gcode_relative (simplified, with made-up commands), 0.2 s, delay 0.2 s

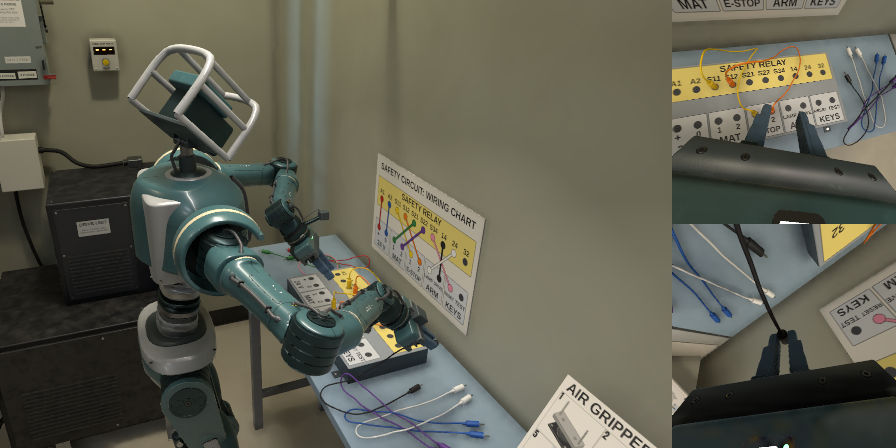R 492 -337 1019, 72 -1 -69, 26 93 26, 13. L 370 -21 1058, 58 -23 -78, -37 -93 -1, 36. Base. Camera -130 -1184 1774, 37 83 -42, 92 -39 3

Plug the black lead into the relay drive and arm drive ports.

T1 G91 G1 X-7.4 Y-3.8 Z47.7 A5.1 B-0.5 C-4.8 S0.2
T2 G91 G1 X-1.8 Y-23.5 Z30.6 A0.7 B1.2 C0.8 S35.5
